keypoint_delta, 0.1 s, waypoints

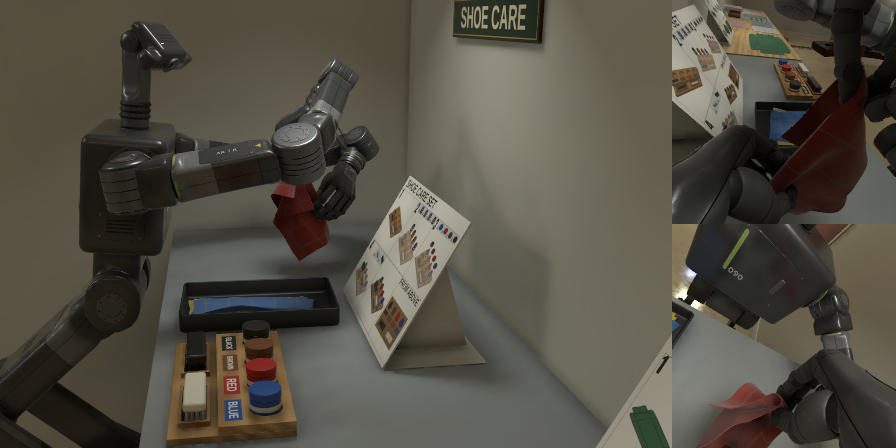R -100 319 1789, 0 99 17, -98 -3 17, 0, tips 15 39 124, 21 54 126, 4 55 126, -12 49 122, -28 50 109. L -54 437 1812, -69 71 -14, -24 -4 97, 9, tips 16 -38 122, 21 -61 124, 4 -63 124, -13 -61 122, -28 -63 109. Base. Camera 602, 0 25 97, 100 0 0

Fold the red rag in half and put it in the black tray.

R501500500495500501504500500t501501499i500499499m500500500r500500500l500502500 L502502500501501491497500508t503474488i499514495m500507498r500501500l500501500 B500500500
